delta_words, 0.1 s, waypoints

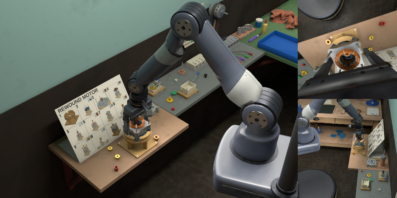R -57 1082 1216, -7 100 6, -70 0 -71, 100. Base. Camera 1189, -1 62 79, 100 1 0

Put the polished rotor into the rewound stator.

R right 0 tipaway 0 B500500500
